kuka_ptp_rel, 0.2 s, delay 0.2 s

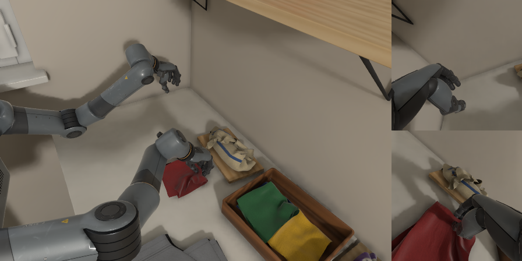R joints 85 29 -93 81 53 -54 77, 679 54 15, 1 0 -100, 99 17 1, 0, tips 18 43 120, 25 60 124, 6 60 124, -13 56 121. L joints 42 28 -3 92 1 -92 37, 689 369 185, 18 10 -98, -83 -51 -21, 36, tips 17 -20 124, 26 -73 125, 6 -74 124, -15 -74 121. Torso joints 528. Camera 405 -538 740, 31 70 -64, 92 -38 3

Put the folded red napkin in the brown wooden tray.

R: PTP_REL {A1 0.81, A2 0.98, A3 0.81, A4 1.45, A5 0.72, A6 -1.12, A7 -0.33}
R: SET_thumb({thumb_x 0.0, thumb_y 1.9, thumb_z -0.9})
R: SET_index({index_x 0.0, index_y -1.2, index_z -0.8})
R: SET_ring({ring_x 0.1, ring_y -1.2, ring_z 0.0})
L: PTP_REL {A1 -0.08, A2 0.01, A3 0.05, A4 0.25, A5 -0.01, A6 -0.12, A7 -0.02}
L: GRIP(36.6)
